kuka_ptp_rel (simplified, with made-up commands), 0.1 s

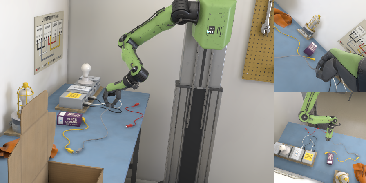R joints -35 48 118 -102 112, 200 -478 103, -16 -15 -98, -4 -99 16, 7, tips 15 35 124, 24 57 125, 6 57 125, -10 43 56. Torso joints 833. Base. Camera 1876 -330 701, -95 -1 -30, -4 100 9

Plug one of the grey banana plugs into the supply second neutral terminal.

PTP_REL {A1 0.08, A2 -0.05, A3 -0.04, A4 -0.01, A5 -0.07}
GRIP(0.0)
SET_base({forward 0.1, left 0.0, turn_left -0.22})
